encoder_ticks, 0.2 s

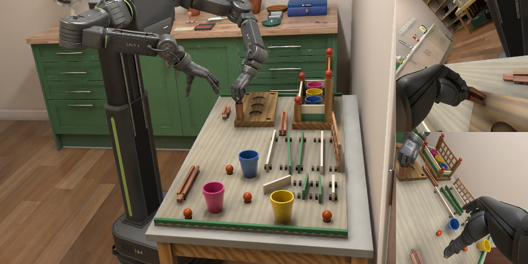R joints 110 75 -123 114 92 -38 -4, 480 -280 320, 0 0 -100, 77 64 0, 81, tips 13 -10 103, 18 89 104, 3 90 105, -11 90 102, -24 88 86. L joints 66 40 -101 89 -68 52 97, 416 107 129, 0 0 -100, 43 90 0, 0, tips 13 -36 102, 19 -45 104, 5 -44 103, -8 -33 50, -18 -33 45. Torso joints 850. Base. Camera 1327 -1600 910, -50 75 -43, 85 51 -10
3297,2901,648,3344,3090,1614,2004,81,13,-10,103,18,89,104,3,90,105,-11,90,102,-24,88,86,2794,2505,903,3059,1272,2636,3148,0,13,-36,102,19,-45,104,5,-44,103,-8,-33,50,-18,-33,45,850,0,0,2048

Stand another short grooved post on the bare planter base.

3297,2897,649,3338,3095,1613,2001,81,13,-10,103,18,89,104,3,90,105,-11,90,102,-24,88,86,2782,2496,902,3039,1273,2633,3134,0,13,-34,103,20,-47,105,5,-46,104,-9,-34,49,-18,-34,44,849,0,0,2048
